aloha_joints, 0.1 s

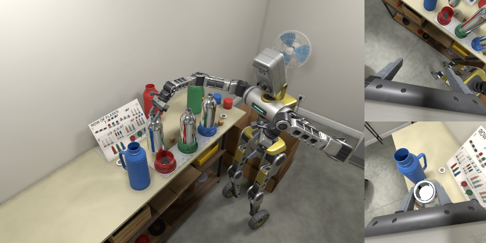R joints 98 47 -83 70 -101 66 18, 662 -319 1181, 64 7 -77, 12 -99 0, 47. L joints 138 64 -103 105 -59 89 -5, 406 245 1279, 27 -32 -91, -77 -64 0, 110. Torso joints 485. Base. Camera 1092 756 2106, -39 -66 -64, -86 51 0
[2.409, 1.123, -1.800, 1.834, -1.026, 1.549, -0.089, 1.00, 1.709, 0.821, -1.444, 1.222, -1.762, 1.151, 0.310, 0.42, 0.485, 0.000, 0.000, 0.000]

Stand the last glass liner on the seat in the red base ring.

[2.410, 1.124, -1.800, 1.838, -1.027, 1.548, -0.087, 1.00, 1.717, 0.838, -1.452, 1.360, -1.717, 1.139, 0.309, 0.33, 0.486, 0.000, 0.000, 0.000]
